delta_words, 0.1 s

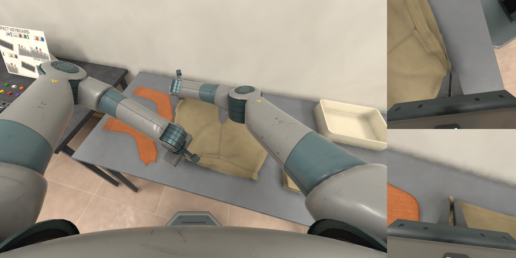R -55 655 735, 5 74 67, 100 0 -8, 10. L -49 650 301, 5 98 20, -50 20 -84, 4. Base. Head 0 54. Camera 1475, 0 82 58, 100 0 0

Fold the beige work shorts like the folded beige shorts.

R right 1 down 2 away 1 tipaway 0 close 5 L right 0 tipaway 0 open 2 B500500500 E500499
